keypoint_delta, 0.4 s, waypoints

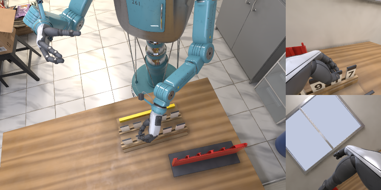R -272 454 428, 96 6 -29, -28 -13 -95, 96, tips 15 -12 123, 21 106 124, 4 106 125. L -71 836 238, -62 77 -17, -25 0 97, 3, tips 15 -36 124, 24 -54 125, 6 -54 125. Base. Camera 940, -7 88 46, 100 8 0

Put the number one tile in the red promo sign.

R500500500 L505441499501500495499500504t501488497i499504498m499506497 B500500500
